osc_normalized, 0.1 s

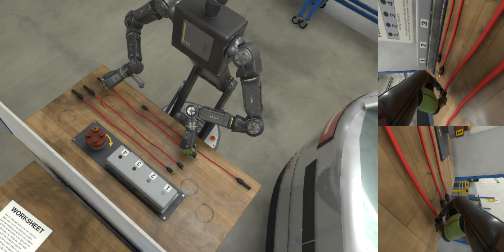R 359 -348 30, 0 -66 -75, 100 -1 1, 2, tips 15 35 123, 17 59 124, 7 45 63, -10 42 56, -22 42 50. L 367 264 30, 1 67 -74, -100 0 -1, 0, tips 15 -36 123, 16 -59 124, 7 -45 63, -10 -43 56, -22 -41 51. Base. Camera 962 505 1369, -45 -23 -86, -63 77 12

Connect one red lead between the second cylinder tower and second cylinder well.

[0.006, 0.004, 0.100, 0.117, 0.004, -0.001, 1.00, 0.000, 0.000, 0.000, 0.000, 0.000, 0.000, 0.000, 0.000, 0.000, 0.000, 0.000, 0.000, 0.000, 0.000, 0.000, 0.012, -0.002, 0.106, -0.117, -0.011, 0.031, 1.00, 0.000, 0.000, 0.000, 0.000, 0.000, 0.000, 0.000, 0.000, 0.000, 0.000, 0.000, 0.000, 0.000, 0.000, 0.000, 0.000, 0.000, 0.000]
